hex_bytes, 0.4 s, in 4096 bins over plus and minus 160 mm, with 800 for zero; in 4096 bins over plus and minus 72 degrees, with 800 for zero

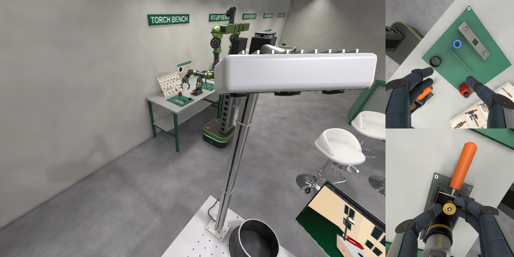R 118 996 2479, 1 100 0, 97 -1 -26, 22, tips 0 -22 145, 12 17 147, -12 17 146. L -94 891 2180, 0 100 0, -100 0 -1, 62, tips 0 40 146, 12 -39 147, -12 -39 147. Base. Camera 1866, 1 59 81, 100 -1 0

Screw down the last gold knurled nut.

7FE7FC7FE7FC8038FCF038008997C28007987D18007A37D6800800800800800800823800800800800800800800800800800800800
